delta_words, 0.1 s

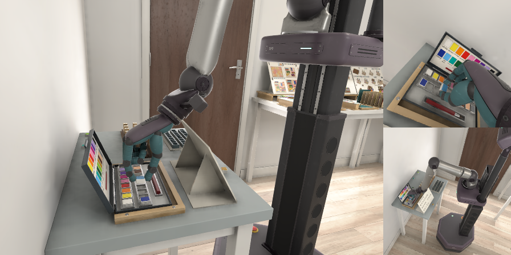R -96 251 474, -3 99 -12, -95 -7 -31, 6, tips 15 32 125, 15 64 126, 6 43 72, -10 41 64, -21 39 57. Base. Camera 300, 2 28 96, 100 -5 0

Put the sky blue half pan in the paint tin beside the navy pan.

R right 11 down 13 near 30 tipnear 1 close 4t500502499i500498499m500500500r500500500l500500500 B500500500
